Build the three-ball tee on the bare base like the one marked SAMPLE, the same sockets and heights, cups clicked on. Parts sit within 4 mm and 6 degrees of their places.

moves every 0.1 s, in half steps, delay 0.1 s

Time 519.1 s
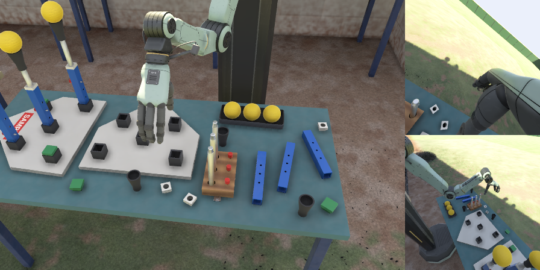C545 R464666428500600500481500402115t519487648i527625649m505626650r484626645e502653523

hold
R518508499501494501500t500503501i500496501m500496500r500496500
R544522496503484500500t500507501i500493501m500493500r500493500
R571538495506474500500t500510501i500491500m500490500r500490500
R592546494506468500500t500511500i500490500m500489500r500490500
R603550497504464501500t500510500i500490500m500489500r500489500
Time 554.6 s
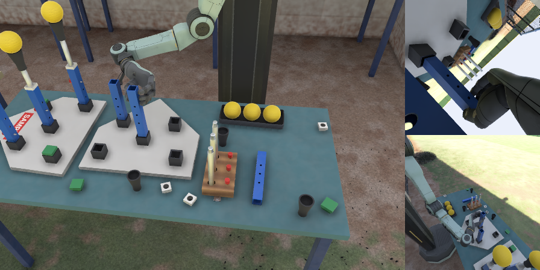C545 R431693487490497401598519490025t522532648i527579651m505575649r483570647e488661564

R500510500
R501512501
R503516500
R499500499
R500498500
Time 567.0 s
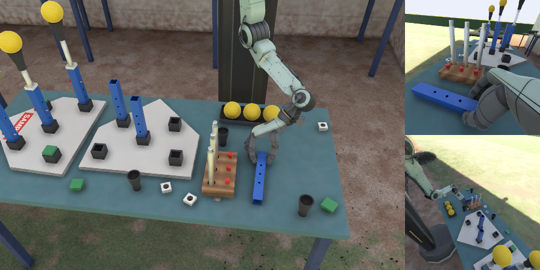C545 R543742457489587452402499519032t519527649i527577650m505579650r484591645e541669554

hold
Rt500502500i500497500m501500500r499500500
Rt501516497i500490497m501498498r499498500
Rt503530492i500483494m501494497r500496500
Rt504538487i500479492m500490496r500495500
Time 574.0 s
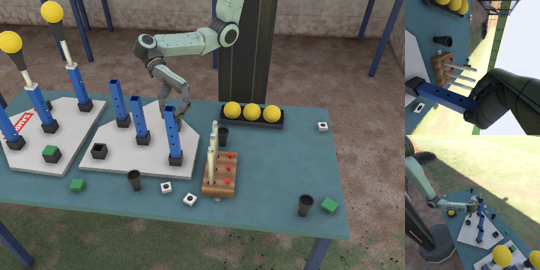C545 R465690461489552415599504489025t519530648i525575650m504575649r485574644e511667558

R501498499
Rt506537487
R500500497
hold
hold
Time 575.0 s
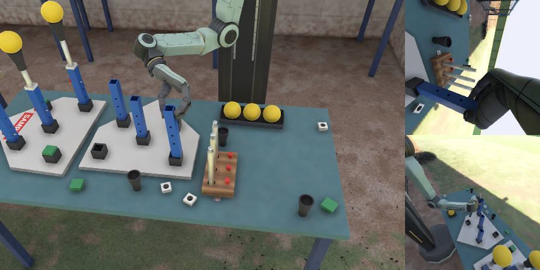C545 R466689461489553416599504489025t519530648i525575650m504574650r485574644e511668558

hold
hold
hold
Ri501485496r499493501
Rr498492501
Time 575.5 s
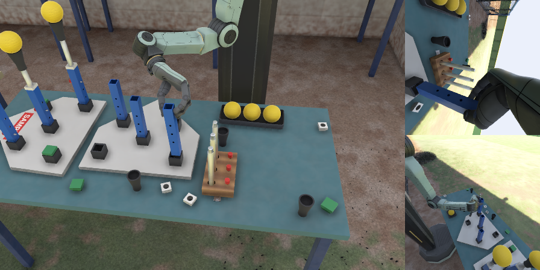C545 R465687461489552416599504489025t519530648i525575650m504574650r485574644e510667558

Rt502536487i501485495
Ri501482494r499491499
Rt499534487r501489497
Ri501484495r503488495
hold
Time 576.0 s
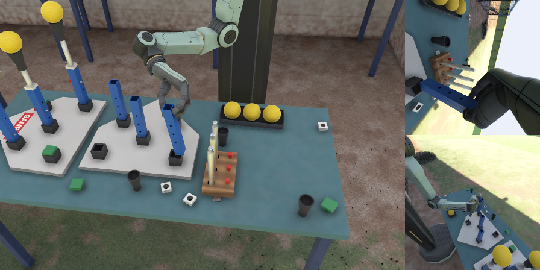C545 R465687461489552416599504489025t522532648i525578651m504575650r481570648e510667558

hold
Rr501501498
Rr502503498
Ri501486496r502503498
Rm501488495r502498498
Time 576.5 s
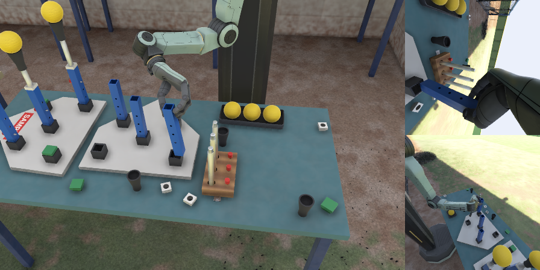C545 R465687461489552416599504489025t522533648i526579651m504576650r484573646e510667558

R501498501499498501500t499532488i500485496r501493498
R500500500500494506500r500490498
R497502500500490508500
R497502500498488510500
R496500501498490510500r499495499
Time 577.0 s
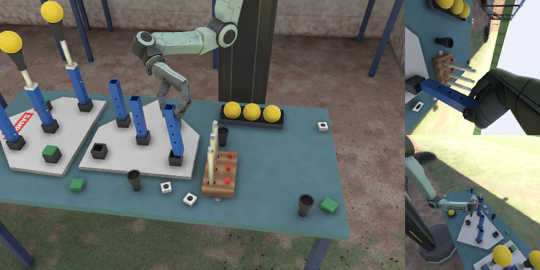C545 R465687461491552415600508495025t523533648i525579651m505576650r484572646e509667557

R497502500501494507500r499493499
R500506500r499491498
R500506500r500489497
R500508500r502488496
R500510500t497532488r503488494
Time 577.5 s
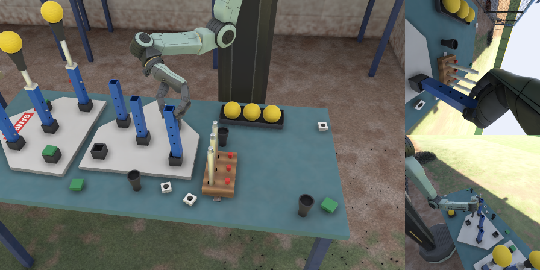C545 R465689461492551415599512499025t523533648i525579651m504575650r482570646e508667556

R501512501
R501516501
R499500499500500500500r501500499
R500498500501500499500r502500499
hold
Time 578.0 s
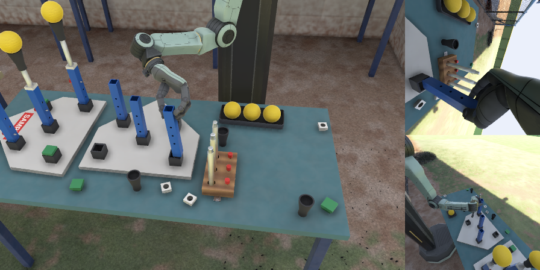C545 R465689461492551414599513499025t523533648i525579651m504575650r484571646e508667556

Rt498532488r502496498
Rr500493498
Rr499491498
hold
R500496500
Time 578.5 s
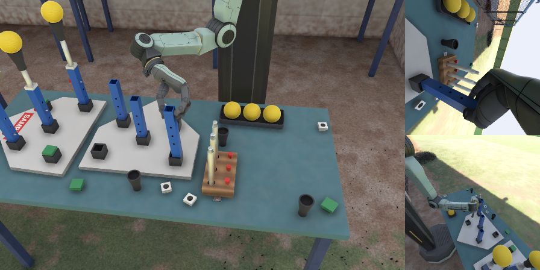C545 R465689461492551414599512499025t522533648i525579651m504575650r484571646e508667556

R500490503
R500486503
R500486500
R501490499
hold
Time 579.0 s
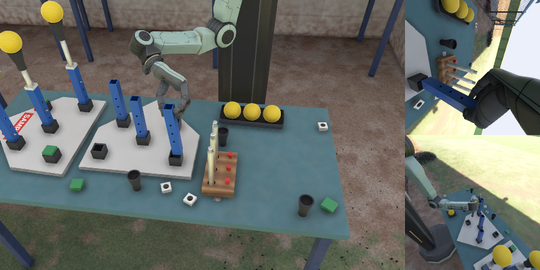C545 R465687461492551414599512499025t522533648i525579651m504575650r483570646e508667556

hold
hold
R499502501499498504500
R499504501496494510500
R500506500494496508500
R500508500
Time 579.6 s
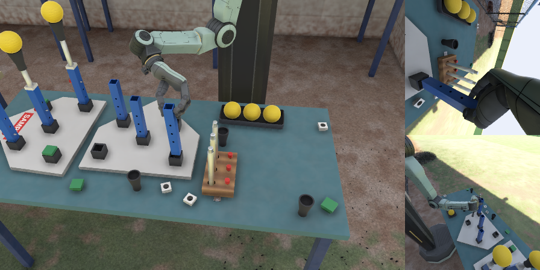C545 R465687461493550414599516501025t523533648i525579651m504575650r483570646e508667556

R501510501
R501508501
R500508500
R500510500
R500510500
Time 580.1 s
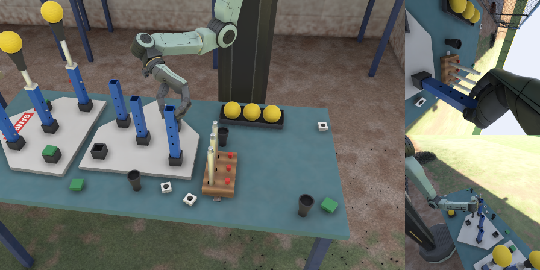C545 R465689461492548413599517501025t523533648i525579651m504575650r483570646e509667557

R501512501
R500510500
R500510500
R500510500
R500510500
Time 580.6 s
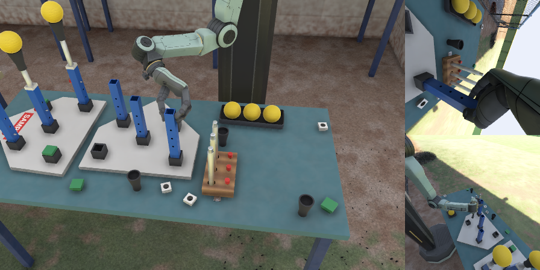C545 R465693461492548413599517501025t522533648i525579651m504575650r483570646e509667557

R500510500
R501510501
R501510501
R500510500
R500512500
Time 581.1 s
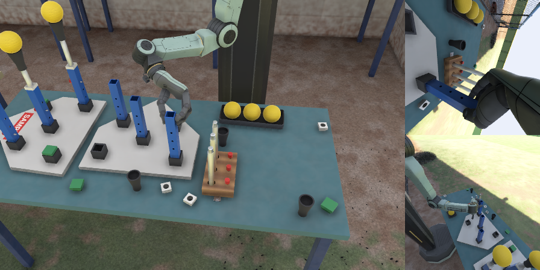C545 R465696461492548413599517501025t522533648i525579651m504575650r483571646e510667557

R500510500
R500510500
R500510500
R501510501
R501506501
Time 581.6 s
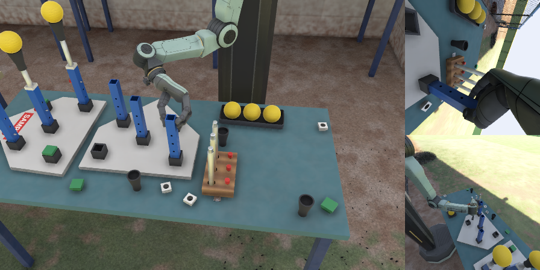C545 R465699461492548413599517501025t522533648i525579651m504575650r483570646e510667557

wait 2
R500500500t498520494i500491498m501493497r500499499
Rt500503500i500498500m500499500r500499500
Rt500499500i500501500m500501500r500501500
hold
Rt500500499i500501500m500501500r500501500
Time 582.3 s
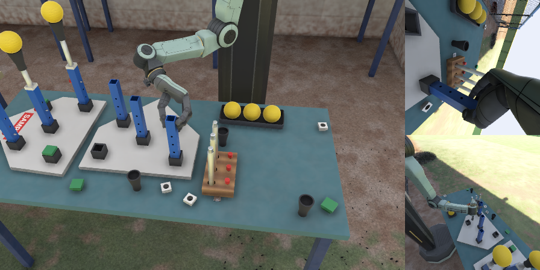C545 R465700461492548413599517501028t523531648i525581651m504576650r483572646e510667558

Ri500501500m500501500r500501500
Rt500497500i500504500m500504500r500504500
Rt498493500i501508498m500509499r500509499
Rt497492501i501507499m501509500r501511499
Rt497496501i502503499m501506500r501512499
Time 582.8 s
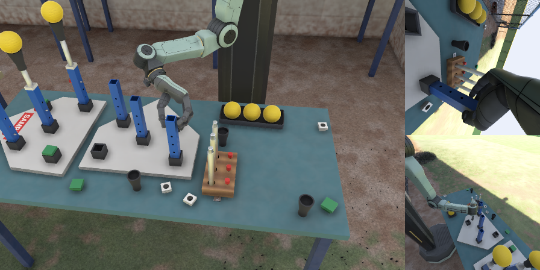C545 R465700461492548413599517501039t522526648i525587650m504583650r483578646e510667558

Rt498500501
Rt499502500i501499500r500504500
Ri500499500
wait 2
R501488513
R501478527
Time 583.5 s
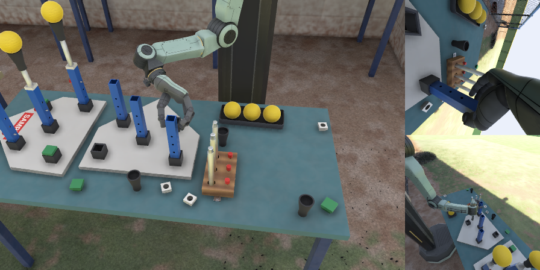C545 R465700461492548413599517501043t520525649i527587650m505587650r484588645e510667558

R502474531
R504476530
R503480523
R501486516
hold
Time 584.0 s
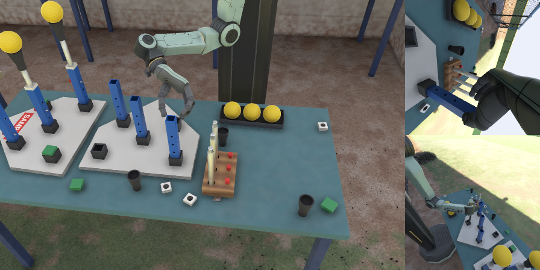C545 R465694469492548413599517500043t520525649i527587650m505587650r484588645e513668561

hold
hold
Rt500499500i500502500m500499499
Rt500491502i499511502m500489494r500493497
Rt500478502i496524502m501471473r501477484
Rt500469500i494528500m502470456r502464462
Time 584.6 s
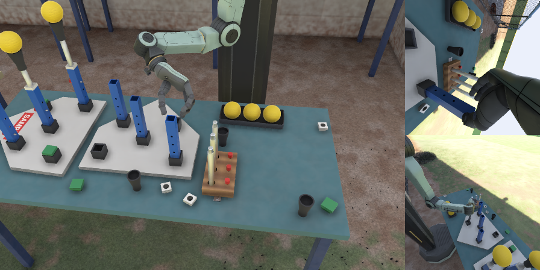C545 R465693470492548413599517501045t519523649i527591651m505584648r484586645e513668561

Rt500472497i494525496m504480452r503469446
Rr501485457
Rm500499486r501497475
Rm500500494r500500490
Rm500500497r500501495
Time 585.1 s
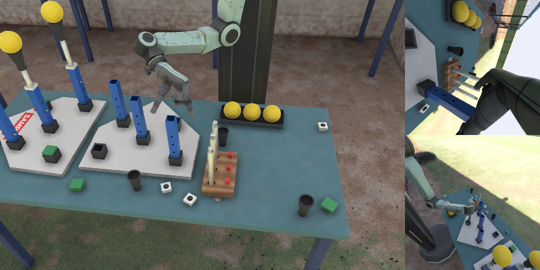C545 R465693470492548413599517501080t519488648i520621650m508553593r486548585e513668561

R511496503504504499500t500503501i500497501
R531492506510514493500t500507501i500493500
R554486506514524489500t500510501i500490500
R571480501517530486500t500510500i500490499
R578478497519534485500t500510500i500491500
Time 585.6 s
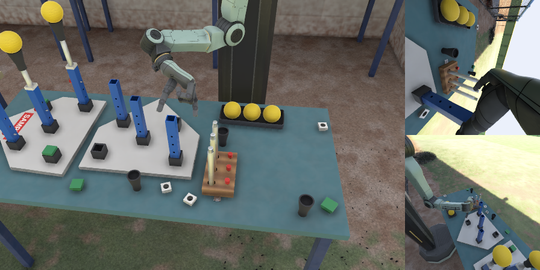C545 R471691471486555418599513492069t520494649i520613650m508553590r486549580e519670564

R579480495519536485500t500510500i500491500
R578482494517536486500t500511500i500490500
R576484492516534485500t500511500i500489500
R574494490514534486500t500511500i500489500
R568506487513534487500t500510500i500489500
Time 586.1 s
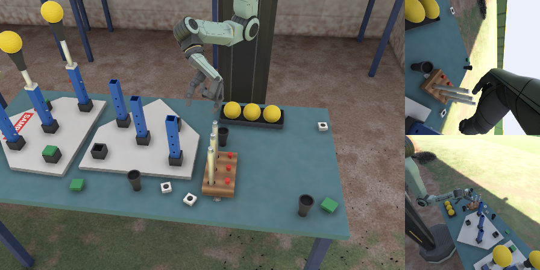C545 R492687470469571437592504460045t520511649i520598650m508553590r486549580e534671575

R562520481513534487500t500510500i500489500
R555532477513534487500t500510500i500495500
R550544474511534489500t500509500i500496500
R544554474509536492500t501507499i501491499m500500499r500500499
R539562474507536493500t500499500i500499500m499500500r501500500
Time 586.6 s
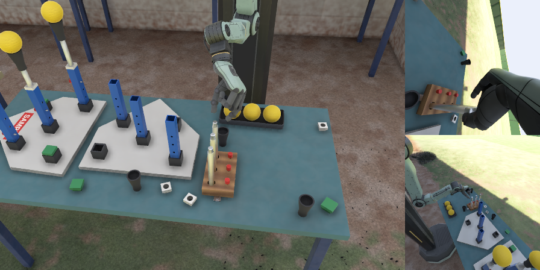C545 R508694465460582459573502432024t519526649i520586650m508553590r486549580e535670582

R533568476504534493500t500501500i499500500m500500501
R530570479502532493500m500500501
R527570485500530494500
R520568486499526496500
R511568489499520496500
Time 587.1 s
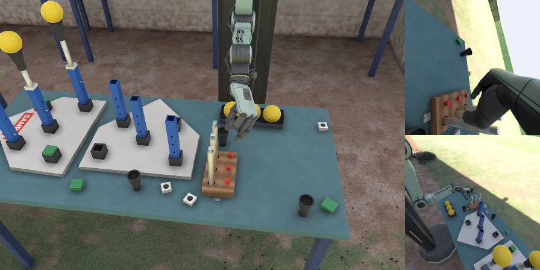C545 R517711460454586477547502412020t520529649i520583650m508552590r487549579e532670583

R504560493499512499500
R496548496
R493530498
R494512500499500499500
hold
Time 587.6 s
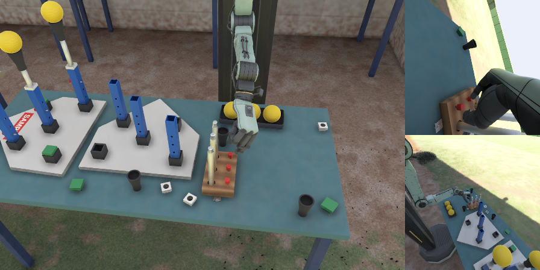C545 R518725458453586481538500408019t520529649i520583650m508552590r487549579e532670582

R500500500
hold
R499508499
R494522497
R492530497
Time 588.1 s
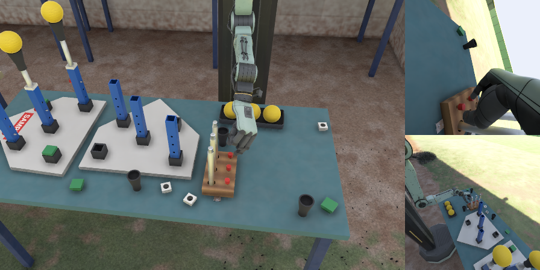C545 R517727458454587481538500408019t520529649i520583650m508552590r487549579e532670582

R492530497
R492526497
R493520498
R497514500
hold
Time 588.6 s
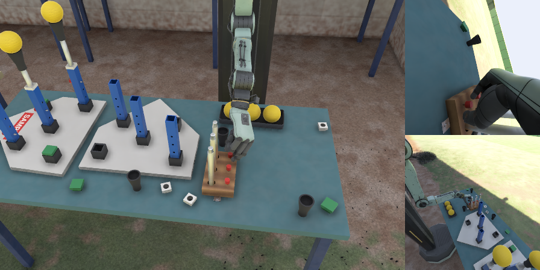C545 R515734458454587481538500408019t520529649i520583650m508552590r487549579e532670580

R500500500
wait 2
Rt500504500i501497500
Rt500505500i501495500
Rt500505500
Rt500504500i500495500
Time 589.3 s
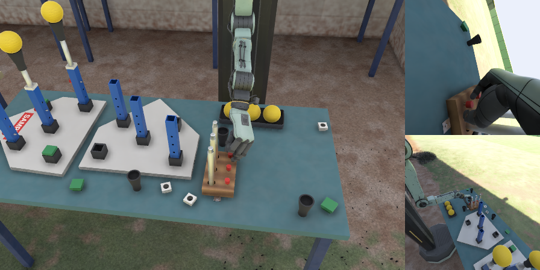C545 R515734458454587481538500408015t520532649i521581650m508552590r487549579e532670580

Rt500504500i500496500
Rt499504500i500496500
Rt499504500i500495500
Rt500504500
Rt500505500i500495500
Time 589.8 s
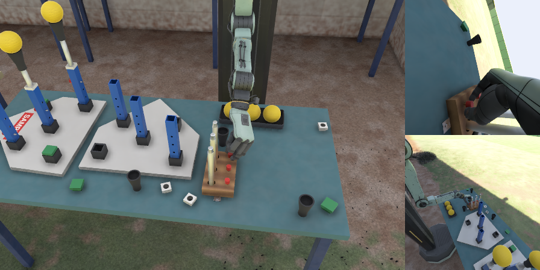C545 R515734458454587481538500408006t519538649i521574650m508552590r487549579e532670580

Rt501503499i501497499m500500499
Rt501507497i501492497m500500497r499500497
Rt501512496i502488496m500499496
Rm500500496r500500496
Rt501512497m500500496r500500497
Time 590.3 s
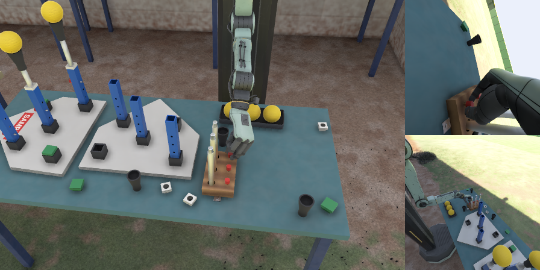C545 R515734458454587481538500408003t520539648i521572650m508552587r486549577e532670580

Rm500500496r500500497
Ri502488496m500500496r500500497
Rm500500496r500501497
R500486500
R500462500m500500496r500501497
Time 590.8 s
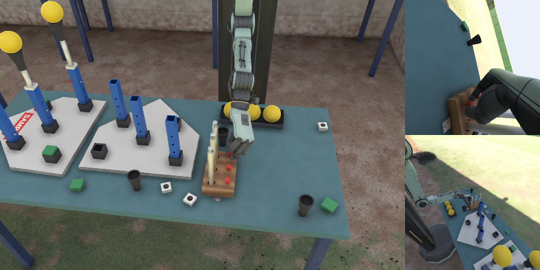C545 R515734458454587481538500408003t519540648i521572650m508553581r486549572e532670580

R500442503501502499500
R500432508503504497500m500501497r500501497
R498418518503510492500
R494402534503518483500
R481396546506524477500
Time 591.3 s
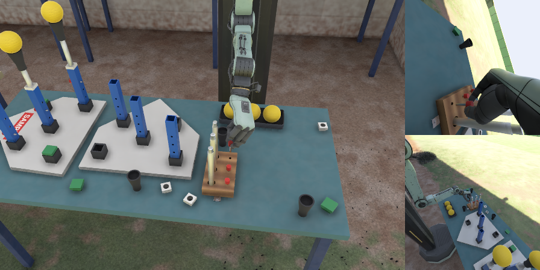C545 R515718460456588483535499406003t519540648i521572650m508554577r486551568e532670582

R461396552506530475500
R441408552505536470500
R424424549503540469500
R415438544502542470500
R410454540500544472500
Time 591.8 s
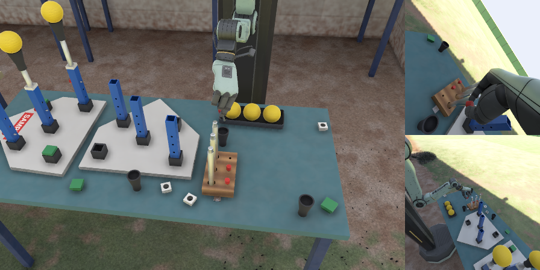C545 R504693474477597495506496400003t519540648i521572650m508554577r486551568e534670582

R409468538498544472500
R408478537495546472500
R406488538493546473500
R406496541490548476500
R405504546488550476500
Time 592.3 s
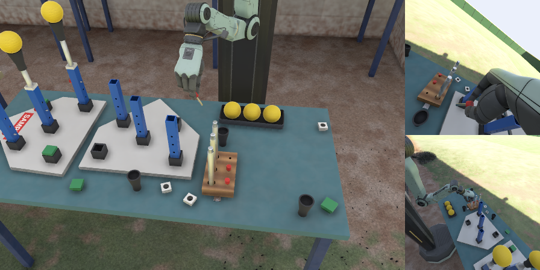C545 R481684485504600494464496407003t519540648i521572650m508554577r486551568e534671575

R406514550483550477500
R406522555480550477500
R409532561479552479500
R410540565476552481500
R411550570473552484500
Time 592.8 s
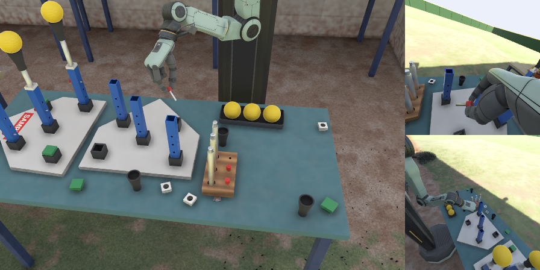C545 R457688498519594472425496434003t519540648i521572650m508554577r486551568e535671574

R413558574472550486500
R417566575470548487500
R418572577470546490500
R423576578469544494500
R426578578468542495500
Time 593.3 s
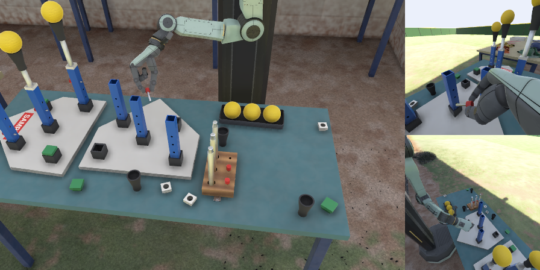C545 R433703516513579440404496474003t519540648i521572650m508554577r486551568e539670573

R428578576469540494500
R431578570470538495500
R439572554473534498500
R449562533479530498500
R463540505487520498500
